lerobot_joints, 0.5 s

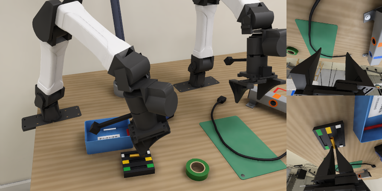R joints 32 22 95 51 79 -43, 381 -91 47, 7 28 -96, -97 22 0, 8. L joints 0 -6 115 52 88 -10, 343 300 100, 32 -4 -94, 18 98 2, 75. Camera 851 -280 555, -78 32 -54, 39 92 0
{"right_j1.pos": 32.4, "right_j2.pos": 21.6, "right_j3.pos": 94.9, "right_j4.pos": 51.5, "right_j5.pos": 78.6, "right_j6.pos": -43.4, "right_grip.pos": 11, "left_j1.pos": 0.1, "left_j2.pos": -5.8, "left_j3.pos": 114.7, "left_j4.pos": 52.1, "left_j5.pos": 87.6, "left_j6.pos": -10.0, "left_grip.pos": 100}

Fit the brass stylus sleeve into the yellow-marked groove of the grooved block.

{"right_j1.pos": 31.9, "right_j2.pos": 21.9, "right_j3.pos": 95.5, "right_j4.pos": 50.2, "right_j5.pos": 78.5, "right_j6.pos": -44.3, "right_grip.pos": 8, "left_j1.pos": 0.1, "left_j2.pos": -5.8, "left_j3.pos": 114.7, "left_j4.pos": 52.1, "left_j5.pos": 87.6, "left_j6.pos": -10.0, "left_grip.pos": 100}
